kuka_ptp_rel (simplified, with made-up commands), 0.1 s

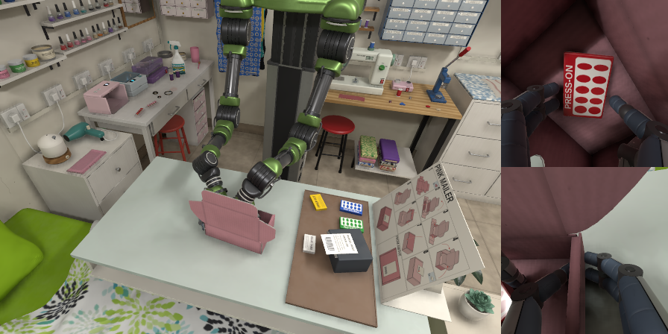R joints -14 23 71 45 -55 66, 742 2 332, 71 10 -70, 13 -99 0, 6, tips 0 -16 144, 12 7 147, -12 7 145. L joints -6 29 74 22 -68 146, 691 117 330, 0 0 -100, 79 -62 0, 65, tips 0 42 145, 12 -41 147, -12 -40 147. Torso joints 578. Base. Camera 1283 421 1156, -70 -33 -63, -43 90 2

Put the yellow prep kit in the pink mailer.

R: GRIP(0.0)
L: PTP_REL {A1 -0.05, A2 0.06, A3 0.28, A4 -0.08, A5 -0.30, A6 0.19}
L: GRIP(67.0)
